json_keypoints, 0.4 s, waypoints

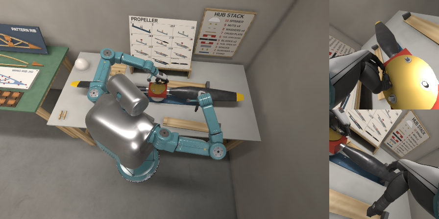R 451 -289 294, 0 0 -100, 97 26 0, 96, tips 15 -22 118, 21 115 118, 4 117 120. L 519 51 171, 0 1 -100, -63 78 1, 8, tips 18 -30 107, 18 -63 108, 6 -43 68. Base. Camera -155 -367 1199, 42 23 -88, 55 -83 4
{"right": {"points": [450.7, -289.4, 413.6, 394.7, -304.1, 293.5, 506.8, -274.0, 293.7], "thumb": [14.8, -22.4, 117.9], "index": [21.0, 115.5, 118.4], "middle": [4.1, 116.7, 119.6]}, "left": {"points": [518.7, 49.2, 290.7, 510.7, 61.6, 170.8, 528.0, 40.0, 170.6], "thumb": [18.2, -30.4, 106.5], "index": [18.4, -63.1, 108.0], "middle": [6.2, -42.9, 67.8]}, "base": [0.0, 0.0, 0.000]}

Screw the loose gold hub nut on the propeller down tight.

{"right": {"points": [449.8, -288.9, 413.5, 394.6, -303.7, 293.0, 506.6, -273.6, 293.9], "thumb": [14.9, -22.6, 117.8], "middle": [4.1, 117.1, 118.7]}, "left": {"points": [518.9, 51.5, 290.7, 504.9, 54.4, 170.8, 531.6, 50.5, 170.6], "thumb": [18.2, -30.9, 106.6], "index": [18.2, -63.5, 108.0], "middle": [6.2, -43.9, 73.8]}, "base": [-0.2, 0.0, 0.000]}
